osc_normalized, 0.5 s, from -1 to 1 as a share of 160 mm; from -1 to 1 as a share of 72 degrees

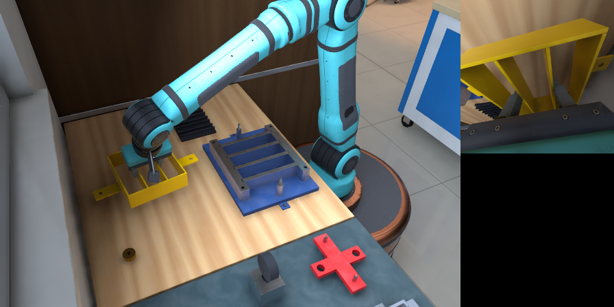R 706 -203 82, -10 -40 -91, 97 -24 0, 56. Camera 1054 467 765, -53 -54 -66, -71 70 0

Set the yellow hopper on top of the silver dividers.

[-0.580, 0.310, 0.210, -0.001, 0.000, 0.406, 0.17]
